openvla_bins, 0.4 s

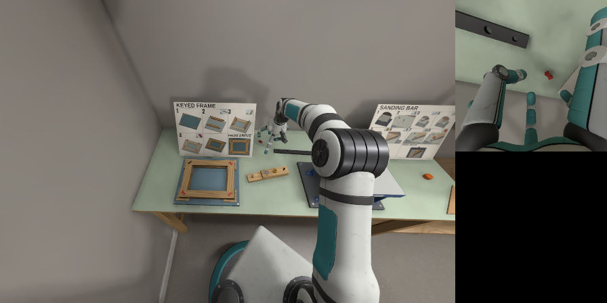R 256 -87 887, 0 43 90, -75 -60 28, 65, tips 0 -26 147, 113 -36 129, 41 56 146, -15 21 146, -109 -35 133. Base. Camera 735, 0 -60 -80

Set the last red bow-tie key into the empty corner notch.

124 129 130 128 128 129 103 128 129 128 128 128 128 127 127 128 128 127 128 128 128 128 128 128 128
